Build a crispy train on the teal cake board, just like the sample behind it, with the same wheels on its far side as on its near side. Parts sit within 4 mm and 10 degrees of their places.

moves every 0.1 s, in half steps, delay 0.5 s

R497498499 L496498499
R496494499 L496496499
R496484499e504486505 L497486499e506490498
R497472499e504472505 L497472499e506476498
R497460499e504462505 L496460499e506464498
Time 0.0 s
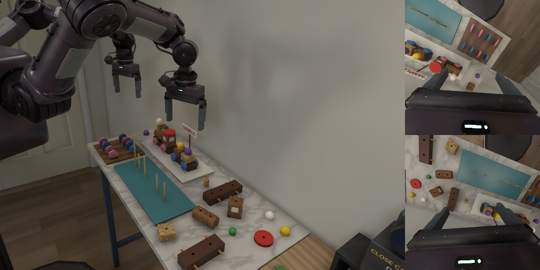C526 R489588444500600500415500552110e451504379 L425590521500600500415500552110e350514509

R496452499e502456506 L495452497e505458494
R496444499e500454506 L495446497e506456494
R496450499e500456506 L496452499e507460496
R497454499e502458506 L497454499e507462496
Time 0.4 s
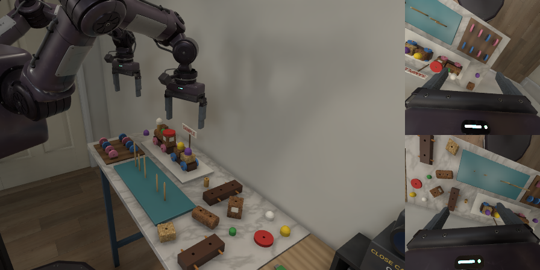C526 R489585444499600500415500552110e451502379 L425588521500600500415500552110e350513509

R497458499e502458508 L497458499e507462496
R497458499e502458506 L497458499e505462496
R496458499e504460505 L496460499e506462498
R496460499e504460505 L496460499e506464498
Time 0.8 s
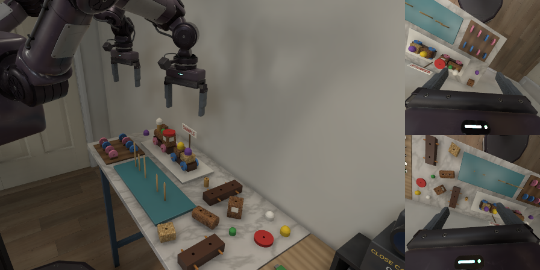C526 R489575444500600500415500552110e450493379 L424577521500600500415500552110e350503509

R497458499e504460507 L496460499e506464498
R497458499e504460505 L496460499e506464498
R496460499e504460505 L496460499e506462498
R496460499e504460505 L495460497e506462498
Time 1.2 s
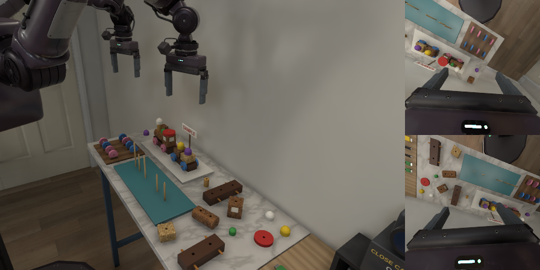C526 R489566444499600500415500552110e450484379 L425568521500600500415500552110e350494509

R497464499e506462505 L495466497e506466500
R497476499e508470506 L496476499e507474502
hold
R496498499
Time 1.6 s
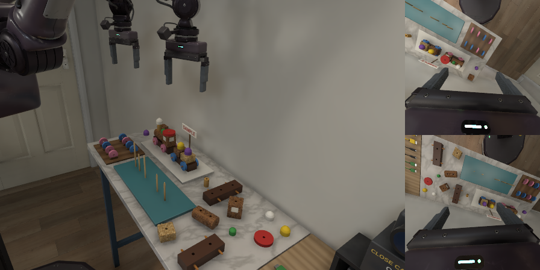C526 R489557444500600500415500552110e450475379 L425559522500600500415500552110e350485509

hold
hold
hold
B500499499
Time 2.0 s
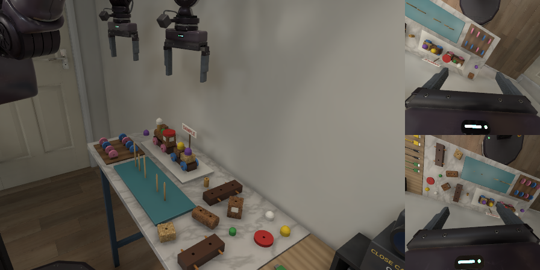C526 R489551444500600500415500552110e451467379 L425552521500600500415500552110e350477509

B502494492
B506485479
B510474464
B514464452
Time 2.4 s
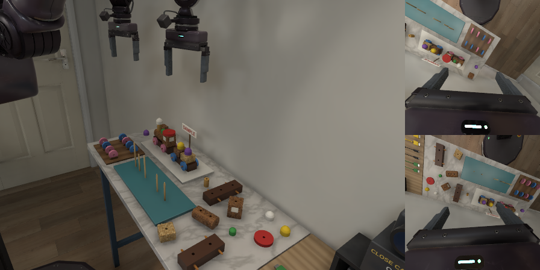C526 R489551444499600500415500552110e451467379 L425553522500600500415500552110e350477509

B516457442
B517453437
B517451435
B516453437
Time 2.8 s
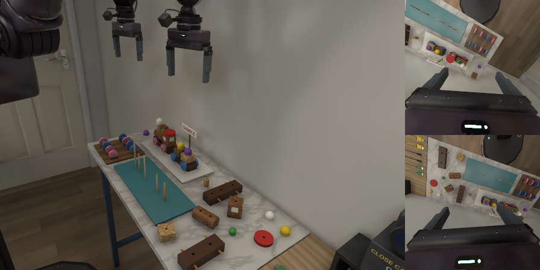C526 R493550438500600500417500556110e453467375 L432552518501600500417501556110e356477509

B514458442
B512464451
B510473463
B507484477
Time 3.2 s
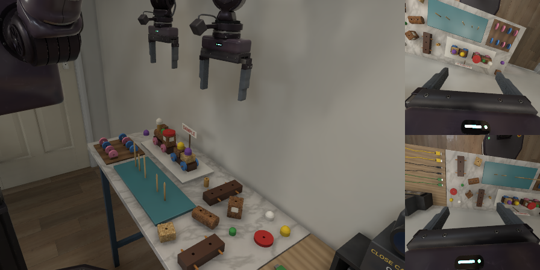C526 R516551406499600500428499570110e462467354 L471553495499600500428500570110e389477501

hold
hold
hold
hold
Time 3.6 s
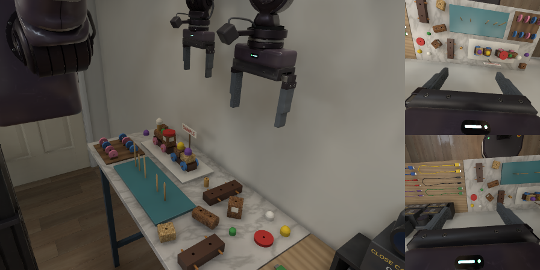C526 R529551372499600501441499581110e468467329 L499553468500600500441499581110e422476489

hold
hold
hold
hold
